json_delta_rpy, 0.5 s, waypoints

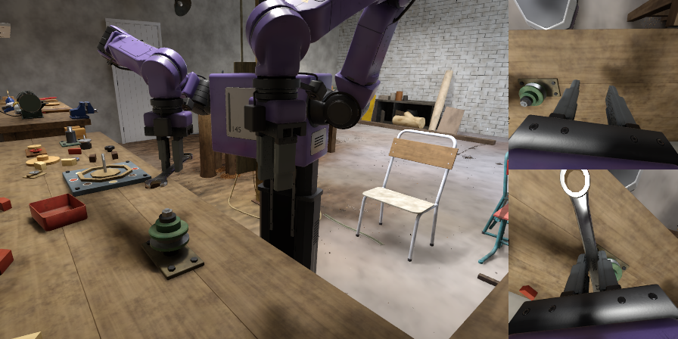R 405 -42 168, 1 0 -100, -45 89 0, 19. L 464 264 215, 0 0 -100, 51 86 0, 44. Base. Camera 876 499 379, -79 -53 -30, -55 83 -1

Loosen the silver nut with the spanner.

{"right": {"position": {"x": -30.1, "y": 3.5, "z": -57.3}, "rotation": {"roll": 0.2, "pitch": 0.3, "yaw": -2.0}, "grip": 0.01}, "left": {"position": {"x": 0.5, "y": 0.0, "z": 0.0}}, "base": {"forward": 0.1, "left": 0.0, "turn_left": 0.0}}
